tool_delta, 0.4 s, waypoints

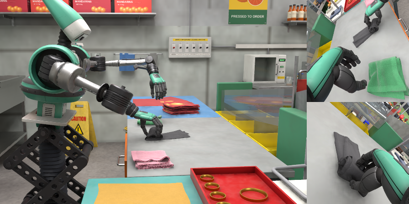R -1 417 1509, 28 96 -1, 96 -28 0, 34, tips 15 21 124, 21 69 126, 4 70 126, -13 69 122, -27 73 109. L 10 285 1831, -1 100 -1, -41 0 91, 47, tips 15 -16 124, 21 -78 125, 4 -78 126, -13 -78 122, -28 -80 109. Base. Camera 1240, 0 17 99, 100 0 0

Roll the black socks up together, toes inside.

R500502502500500500476t500507500i500489499m500491500r500492500l500492500 L500500500500500500501t500501500i500500500m500500500r500500500l500500500 B499499500
